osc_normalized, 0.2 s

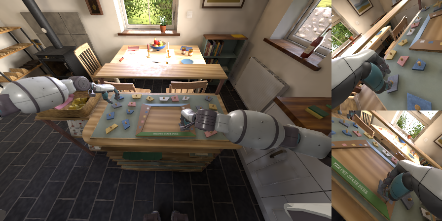R 536 -122 71, 6 0 -100, 97 22 6, 1, tips 22 44 153, 34 64 155, 10 67 155. L 752 397 84, 5 -4 -100, -82 57 -7, 25, tips 21 -35 153, 34 -81 154, 9 -82 154. Base. Head 0 49. Camera 136 0 663, 66 0 -75, 0 -100 0

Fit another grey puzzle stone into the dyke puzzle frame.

[-0.006, -0.010, -0.044, 0.014, -0.014, 0.070, 1.00, 0.000, 0.000, 0.000, 0.000, 0.000, 0.000, 0.000, 0.000, 0.000, 0.020, 0.024, -0.082, 0.000, 0.000, 0.000, 0.69, 0.001, -0.027, 0.000, 0.004, 0.021, 0.000, 0.000, 0.025, 0.000, 0.000, 0.000, 0.000, 0.000, 0.000]
